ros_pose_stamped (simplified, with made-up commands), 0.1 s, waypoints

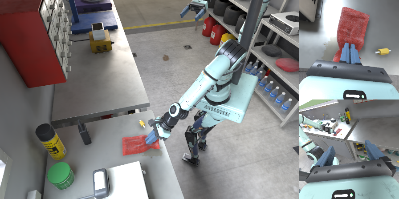R 274 -63 347, 16 92 -36, 97 -21 -9, 94. L 131 612 24, 41 41 -81, 70 -71 -1, 7. Camera -149 1052 844, 37 -59 -72, -85 -53 0
right_pose: {position: {x: 0.2740, y: -0.0635, z: 0.3468}, orientation: {x: -0.656, y: -0.498, z: -0.417, w: 0.384}}
right_gripper: {position: 0.0940}
left_pose: {position: {x: 0.1306, y: 0.6118, z: 0.0241}, orientation: {x: -0.881, y: -0.361, z: -0.281, w: 0.119}}
left_gripper: {position: 0.0068}

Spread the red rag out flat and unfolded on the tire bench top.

right_pose: {position: {x: 0.2733, y: -0.0631, z: 0.3469}, orientation: {x: -0.656, y: -0.498, z: -0.417, w: 0.384}}
left_pose: {position: {x: 0.0921, y: 0.6216, z: 0.0227}, orientation: {x: -0.881, y: -0.363, z: -0.279, w: 0.116}}
left_gripper: {position: 0.0063}
